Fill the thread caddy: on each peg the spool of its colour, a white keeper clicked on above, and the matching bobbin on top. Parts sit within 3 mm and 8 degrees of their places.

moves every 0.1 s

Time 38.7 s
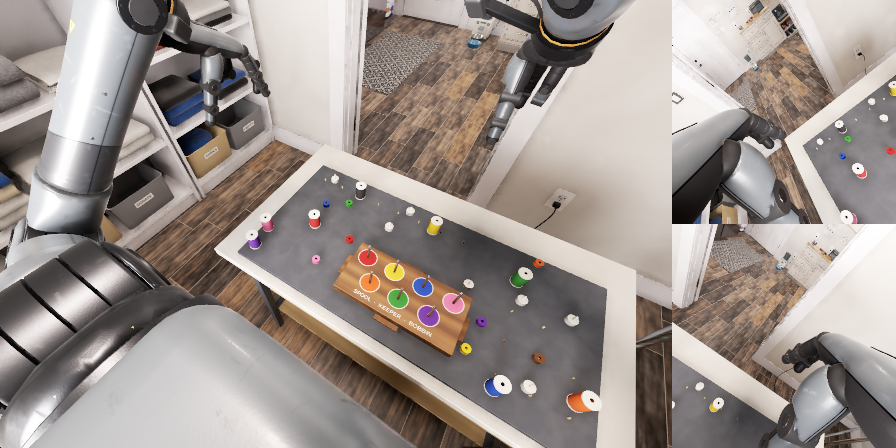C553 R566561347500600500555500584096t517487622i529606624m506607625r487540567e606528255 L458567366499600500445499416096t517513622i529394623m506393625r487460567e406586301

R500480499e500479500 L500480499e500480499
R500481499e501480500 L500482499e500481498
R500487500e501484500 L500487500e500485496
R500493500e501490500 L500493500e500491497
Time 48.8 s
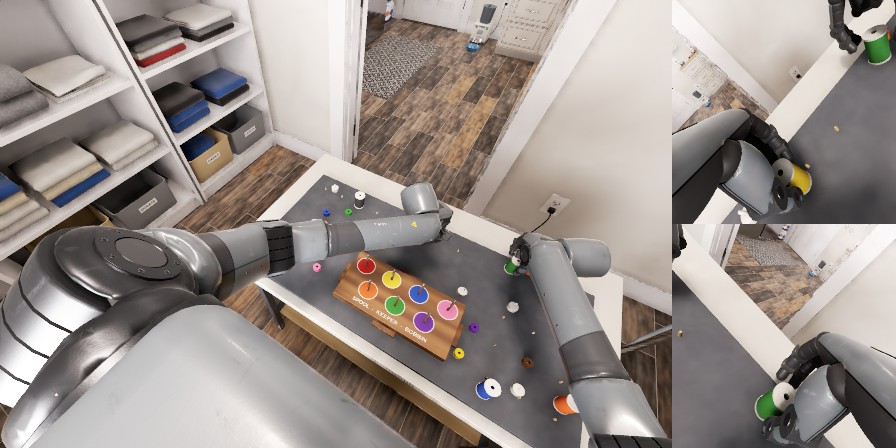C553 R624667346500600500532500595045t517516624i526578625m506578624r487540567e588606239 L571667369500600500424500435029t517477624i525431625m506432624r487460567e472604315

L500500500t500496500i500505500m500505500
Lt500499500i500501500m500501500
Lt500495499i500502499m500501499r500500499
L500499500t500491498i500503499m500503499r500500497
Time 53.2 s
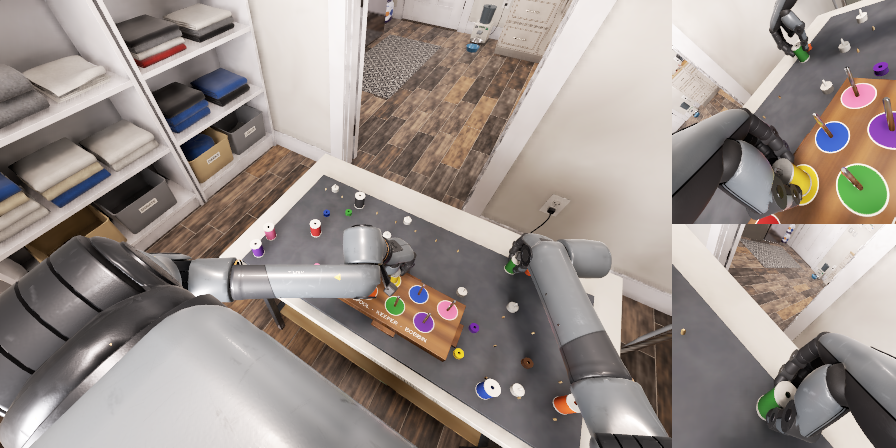C553 R624667346500600500529501596024t517526624i525567625m506566624r487541558e589605239 L539662334500600500417500444024t517474624i525434625m506434624r487458557e431608301

R494478498 L500501500500498500500t500501500i500501500m500501500
R482473494500497500500 L500500499500498500500i500499500m500499500
R468474489500496500500 Lt500501500i500498500m500498500
R458476485500495500500 Lt500502500i500497500m500497500
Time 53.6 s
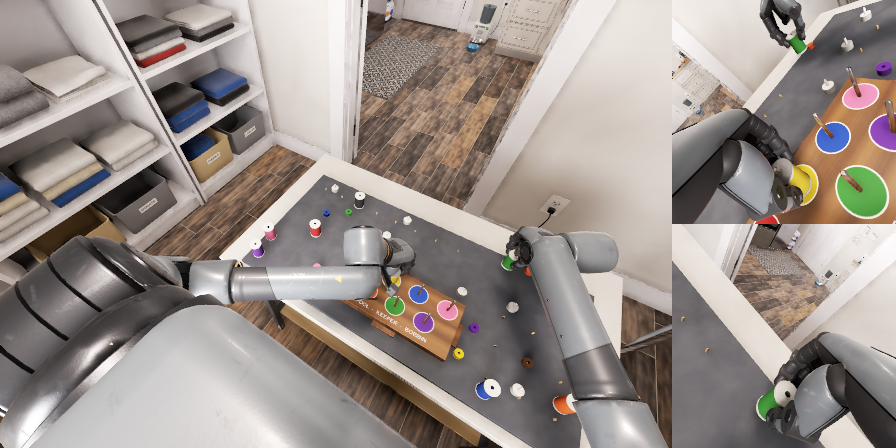C553 R614656342500600500525500597024t517526623i525567625m506566624r487542556e589608233 L539662334500600500419500442028t517476624i525432625m506432625r487458557e431609300

R454480484500494500500 L499498500t500503500i500497500m500497500
R451484483500494500500 L500489500t500508500i501491500m500492500r500501504
R451487483499494501500 L499478501t500508500i501490500m500490500r500502506
R450488483499493501500 L496468504500499500500m500492500r500502506
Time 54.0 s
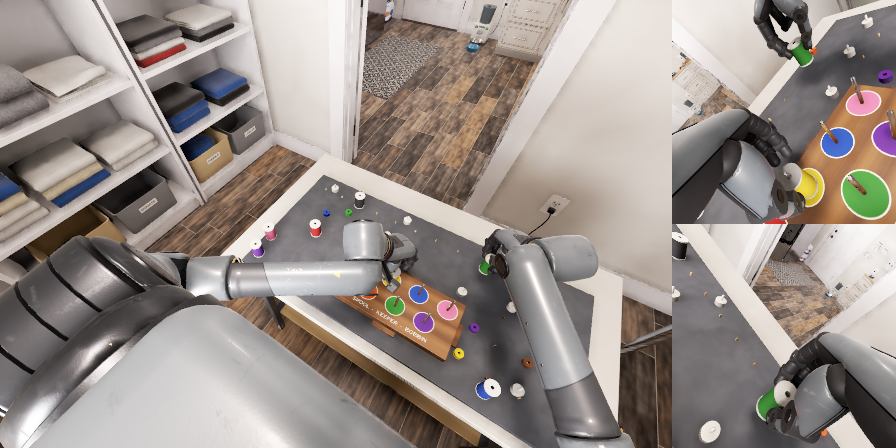C553 R593649335500600500516500599024t517526623i525567625m506566624r487542556e584614223 L538656334500600500419500442044t517484624i526423625m506423625r487460561e430608301

R450488484499493500500 L490464509500497500500r500501506
R449490483500493500500e491508486 L477473519500496500500
R450491483500493501500 L465486527500496500500r500500503
R450492483499493501500 L459496531500495500500
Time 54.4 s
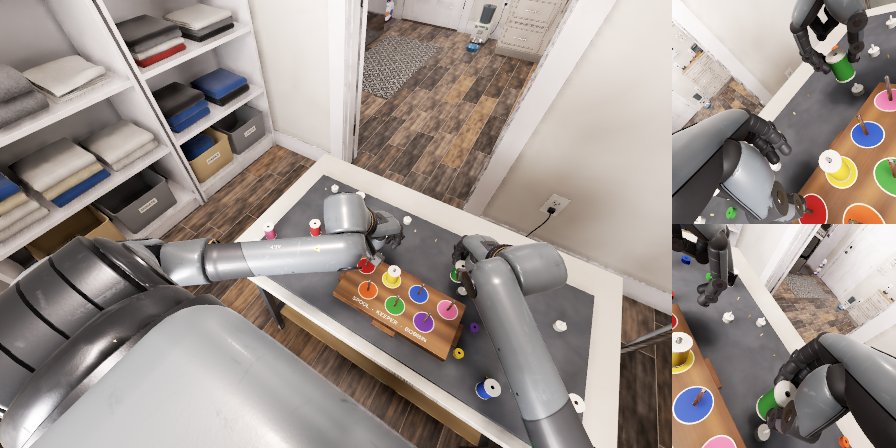C553 R572645327500600500505500600024t517526623i525567625m506566624r487542556e580618217 L527646343500600500422500437048t517485624i526421625m506421625r487460566e423602303

R449492483499494501500 L459501532500495500500e472477498
R450494483500494500500 L459505532500495500500
R452495484500494500500 L460507532500495500500
R455497485500495501500 L460509532500494500500
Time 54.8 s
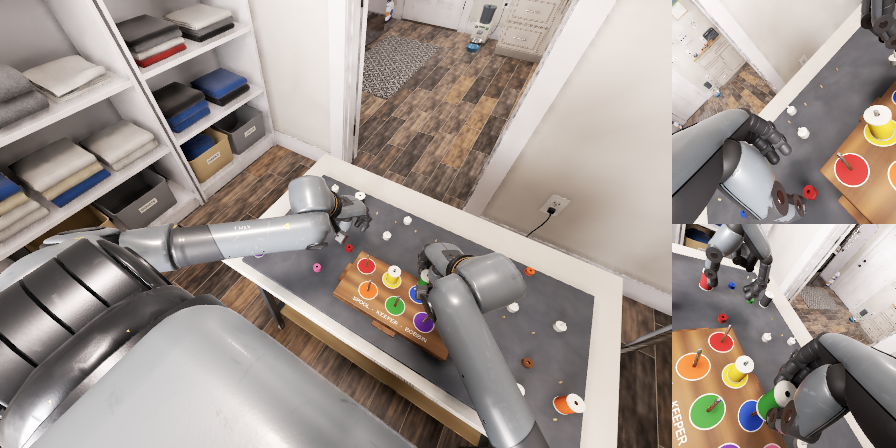C553 R550643320500600500497500600024t517526623i525567625m506566624r487542556e574621213 L510648357500600500427500432048t517486624i526421625m506421625r487460566e412593301

R461500486500496501500 L459510532500494501500
R472503491500497500500 L460512531500495501500
R483506494499498500500 L462513530500495500500
R492505497 L466514527501496500500
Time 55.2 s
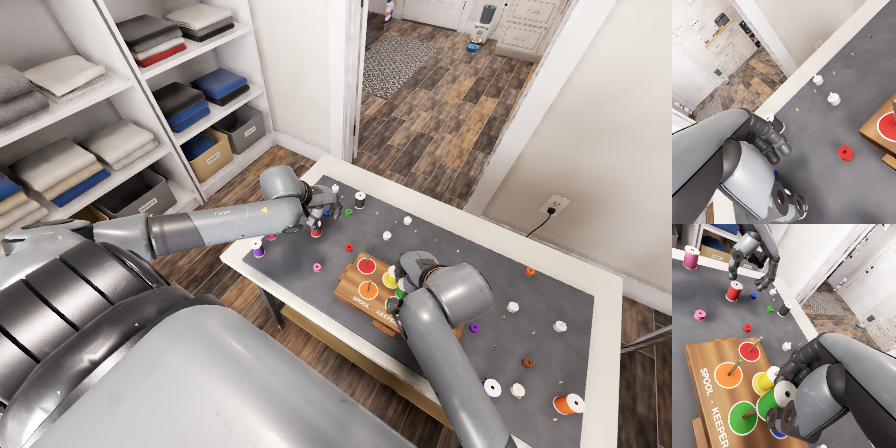C553 R540644316500600500493500600024t517526623i525567625m506566624r487542556e570622211 L493653370500600500433500426048t517486624i526421625m506421625r487460566e406587300

L471514523501497500500
L481514515500498500500
L489512508
L496507503
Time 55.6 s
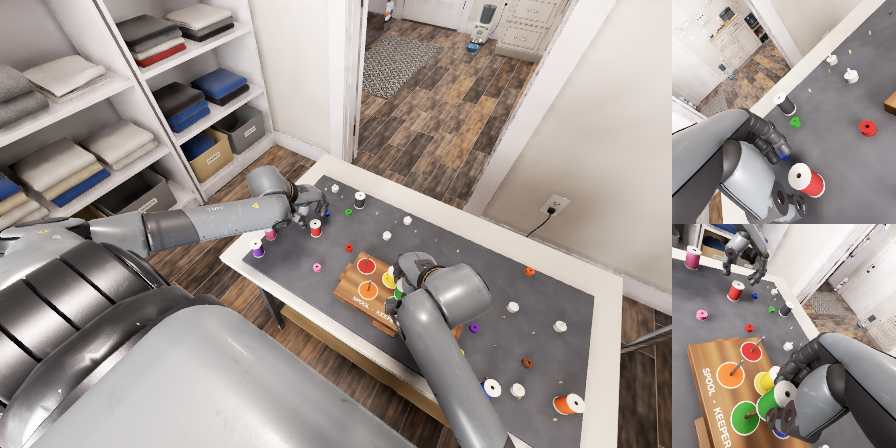C553 R539644316500600500493500600024t517526623i525567625m506566624r487542556e569622211 L486659375500600500434500425048t517486624i526421625m506421625r487460566e405585300

hold
hold
hold
L500500499500499500500
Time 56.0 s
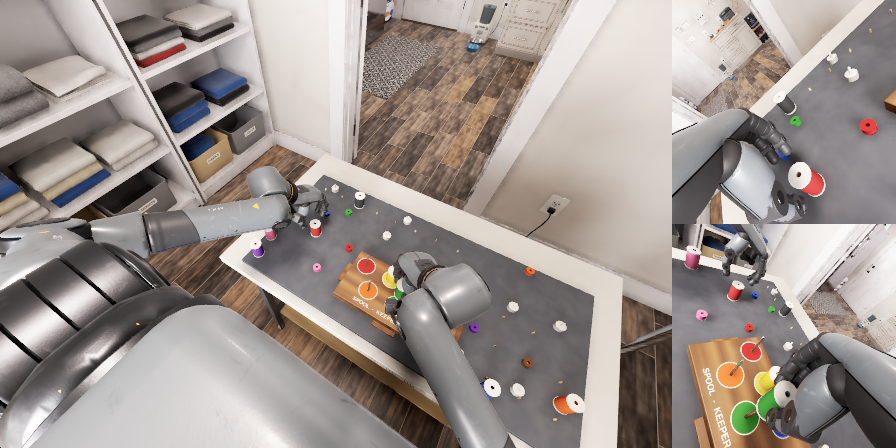C553 R539644316500600500493500600024t517526623i525567625m506566624r487542556e569622211 L485659376500600500434500425048t517486624i526421625m506421625r487460566e405586300

R500501500 L501501499t500497500i500503500m500503500
R499505500 L503504498t500498500i500502500m500501500
R499509500 L506508497t500494499i500504499m500503499r500499499
R499509500 L505513498t500496500i500504500m500503500r500500501
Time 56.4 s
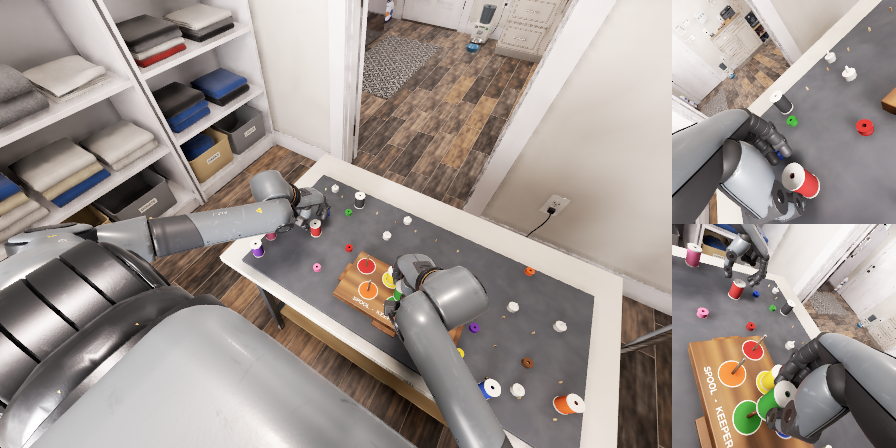C553 R539647316500600499493501600024t517526623i525567625m506566624r487542556e569622210 L487662375500600500435500424042t517482623i526424625m506423624r487460566e406588299

R500506499 L502517499t500497500i500503500m500502500r500499500
R500506499 L500515500t500500501r500500501
R500506500 L500510499t500498500i500501500m500501500
R500504500t500510498i500493498m500496499r500501500 Lt500501500
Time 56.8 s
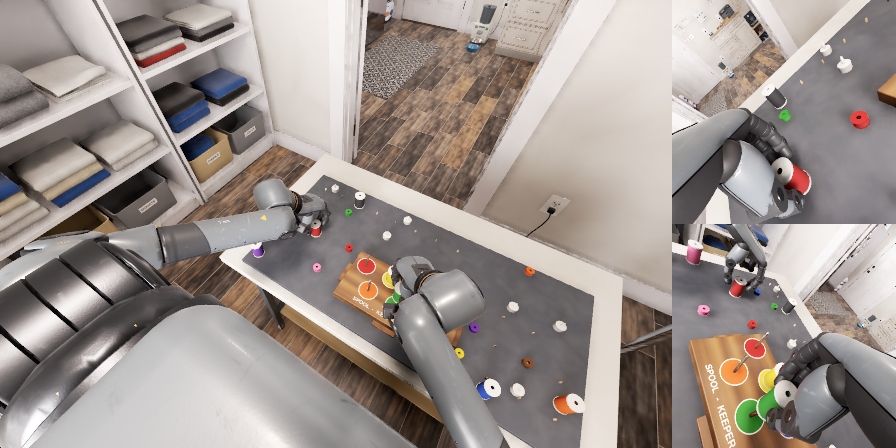C553 R539649316500600500493500600024t517526623i525567625m506566624r487542556e569622210 L487667375500600500435500424038t517480624i526426625m506425625r487460567e408591298

L500501500t500500499
Lt500501500
hold
Li500499500
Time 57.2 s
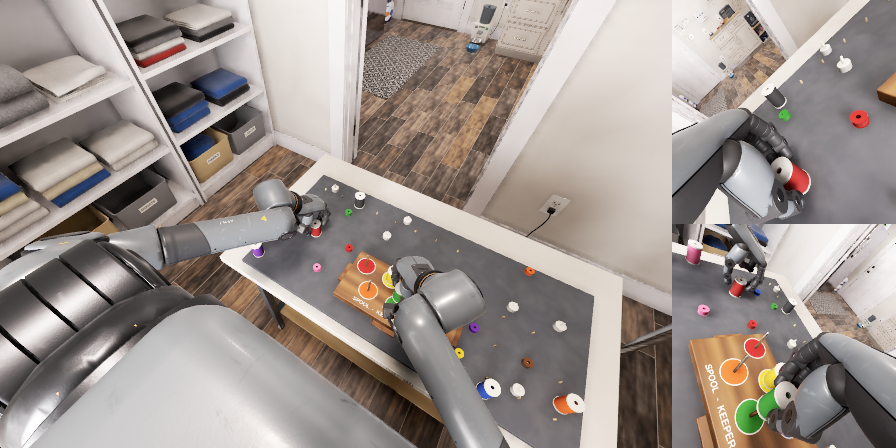C553 R539649316500600500493500600024t516525624i525566625m506566624r486543556e569622210 L487667375500600500435500424038t517481624i526427625m506426624r487460567e408592298

hold
R500500499 Lt500495500i499505500m500505500
R500498499 L500499500500498500500
R500495499t502511498 Lt500495500i499506500m500505500
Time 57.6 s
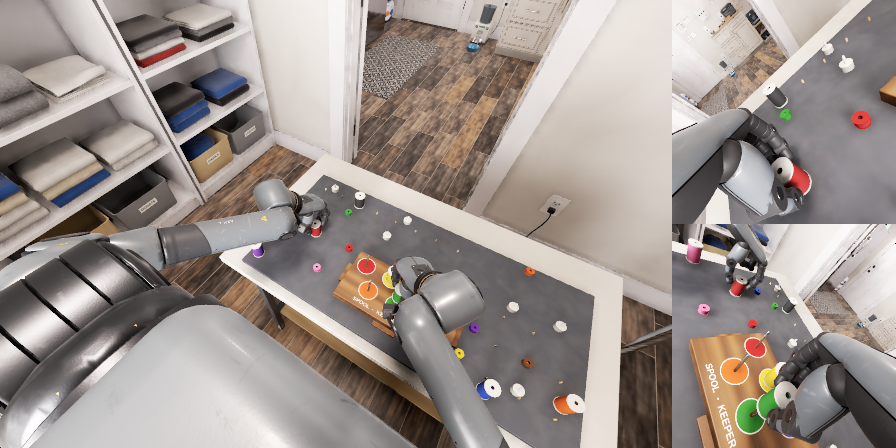C553 R539649316500600500493500600024t516526624i525566625m506566624r486543556e569622209 L487667375501600500436500423030t517477624i526430625m506430625r487460567e409592298

R500493499 Lt500496500i499506500m500505500
R500494499 Lt500496500i499506500m500505500
Lt500501500i500501500m500505500
Lt500496499i500502499m500501499
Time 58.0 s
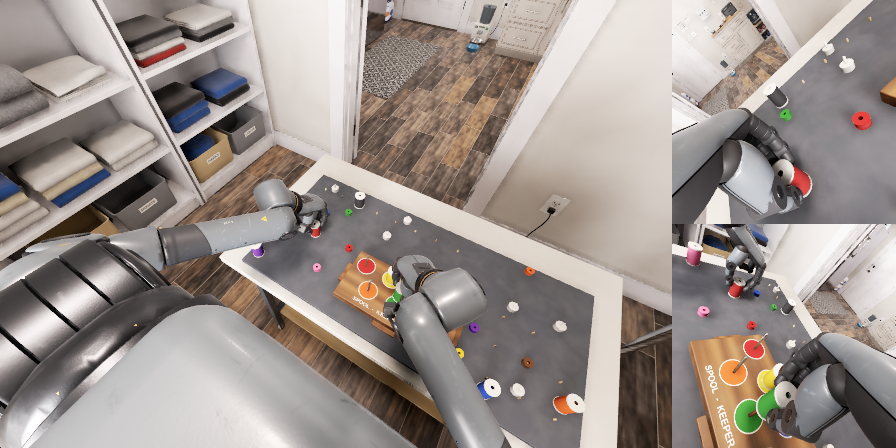C553 R539647316500600499493500600024t516526624i525566625m506566624r486543556e569622210 L487667375500600500436500423027t517477624i525434625m506433625r487460567e409592298

Lt501491498i500503499m500502499r500500498
Lt501487497i500505498m500503498r500500497
R500500501
R500501503 Li499506498m500505498r500500497
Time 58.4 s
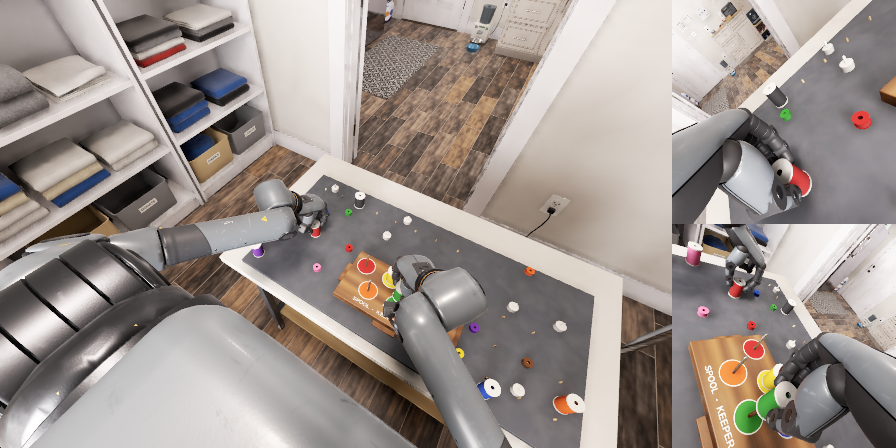C553 R539647316500600499493501600024t516526624i525566625m506566624r486543556e569622210 L487667375500600500436500423025t517474623i525434624m506433624r487460564e409592298

R500502503 Lr500500497
R500503501
R500504500 Lr500500497
R500506499
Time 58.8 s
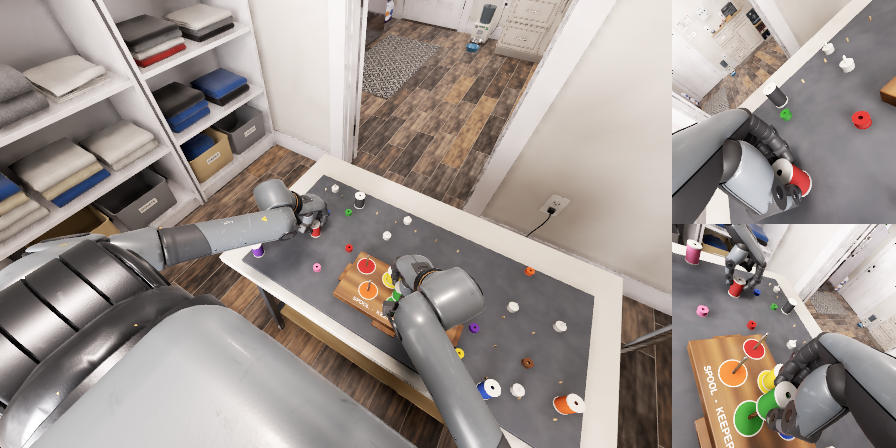C553 R539649317500600500493500600024t516526624i525566625m506566624r486543556e569622210 L487667375500600500436500423025t517474623i525434624m506433624r487460560e409592298

R500506499
Lr500499497
hold
Rt503511497
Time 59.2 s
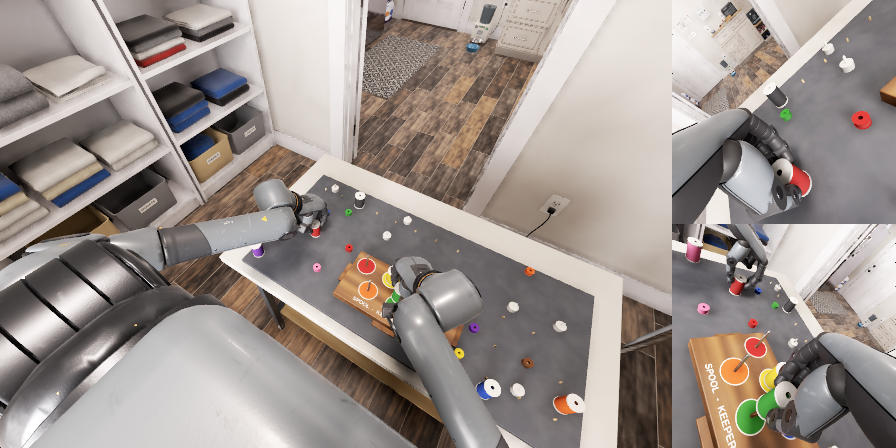C553 R539650317500600499493501600024t516526624i525566625m506566624r486543556e569622210 L487667375500600500436500423025t517474623i525434624m506433624r487459557e409592298

hold
R501506500 Lr500499499
R501517500
R501524500
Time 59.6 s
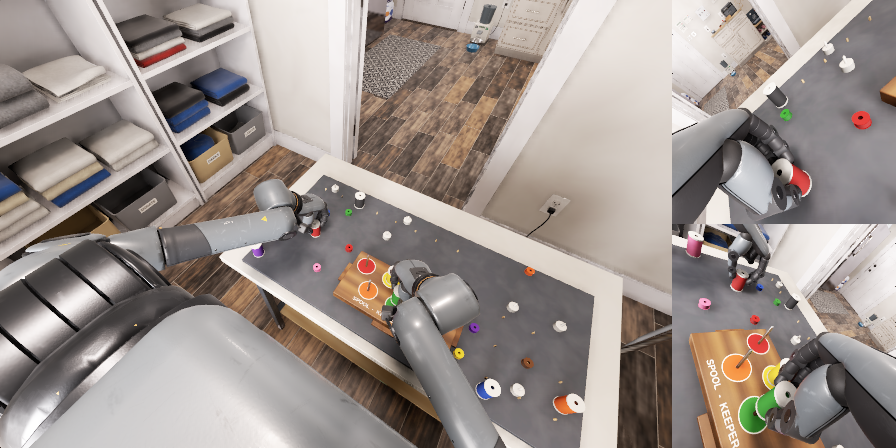C553 R539655317500600499493501600024t518526623i525566625m506566624r486543556e569622209 L487667375500600500436500423025t517474623i525434624m506433624r486458556e409592298

R501525500
R500521500
R500514500
R500507500
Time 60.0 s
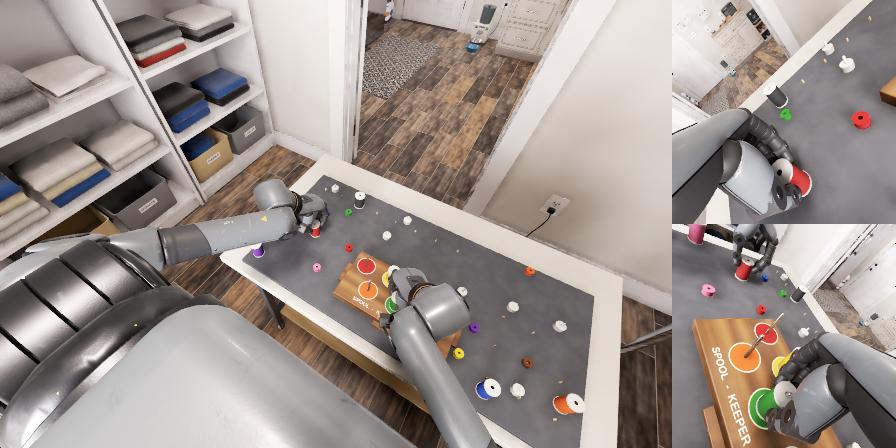C553 R539663317500600499493501600024t518525623i525566625m506566624r486543556e568623208 L487667375500600500436500423025t517474623i525434624m506433624r486458556e409592298

hold
R500501500t500511498
hold
hold
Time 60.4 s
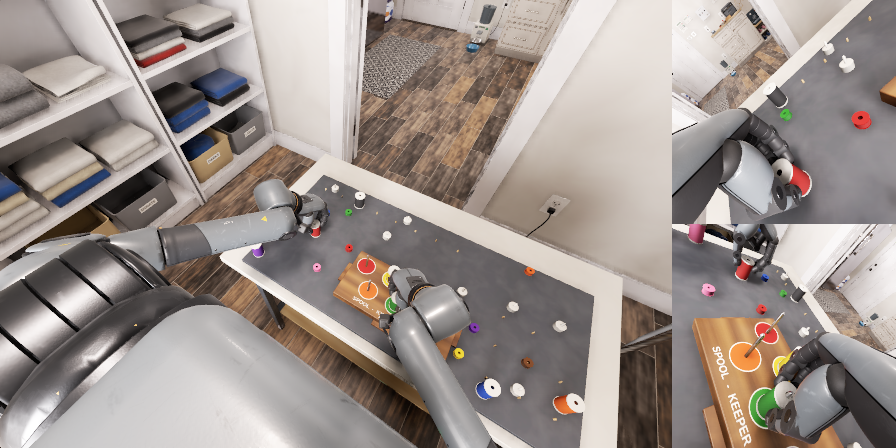C553 R539663317500600500493500600024t517525624i525566625m506566624r486543556e568623208 L487667375500600500436500423025t517474623i525434624m506433624r486458556e409592298

R500501500500501500500t501506499i500497499m500498499 L502491499
R500501500500502500500t501500500i500501500m500499500 L504482496
R500500500500502500500t501499500m500501500 L513477488
Rt501499500i500502500m500502500 L523477480
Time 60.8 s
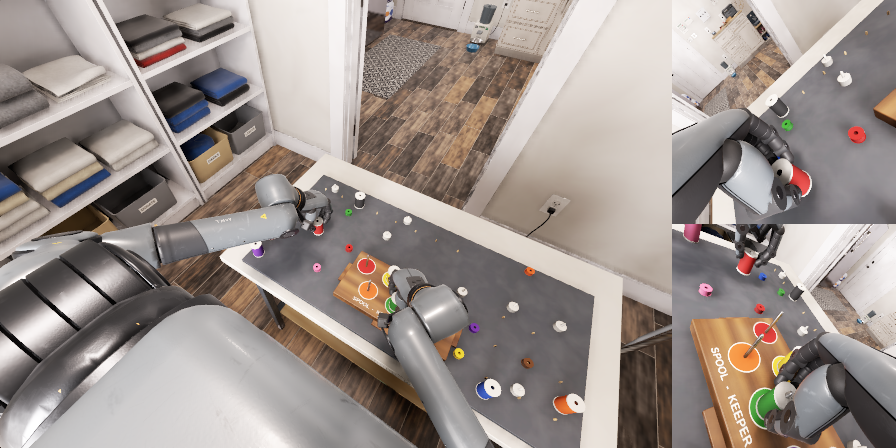C553 R539663317500600500495500600027t518523624i525567625m506566624r486543556e568623207 L491660371500600500436500423025t517474623i525434624m506433624r486458556e407590298

Rt500499500i500503500m500503500 L530477475
R501498500t500498500i500503500m500504500 L533478472500501500500
R501489500t500492499i501509500m500509500r500499504 L535479471e508508503
R500479500t499491500i501509500m500510500r500498506 L534481471
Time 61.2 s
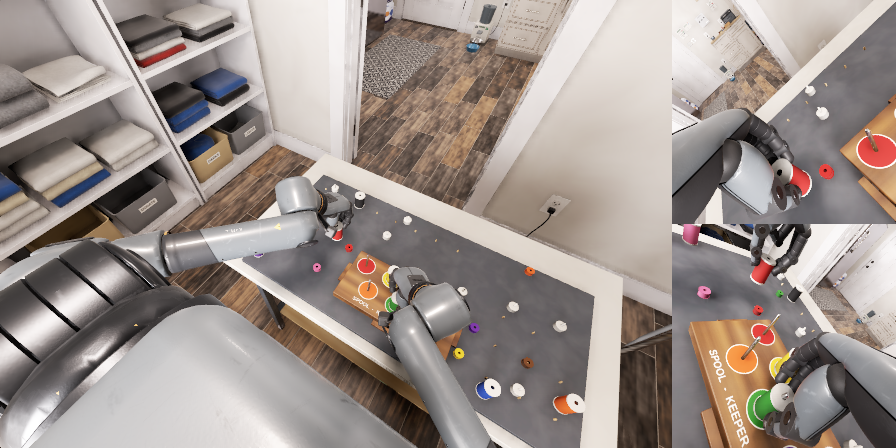C553 R539660317500600500495500600038t518519624i526574625m506573624r487542558e567623207 L505650360500600501436501423025t517474623i525434624m506433624r486458556e409594297

R500467500t499493500r500497507 L535483469499501500500
R503461497t499497500r500498506 L534485470
R515472484 L531488473500501500500
R528489471i500501500r500500503 L526492478
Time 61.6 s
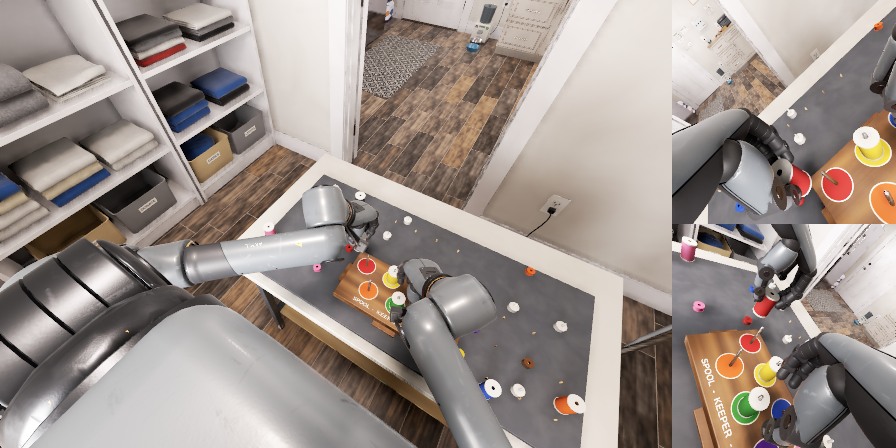C553 R544647312500600500495500600048t517515623i526578625m506579624r487540565e570622206 L519644347500600500435501424025t517474623i525434624m506433624r486458556e416600298

R534499463500499500500 L520498483
R534503462 L512503489
R533505463 L505504495
R533506464
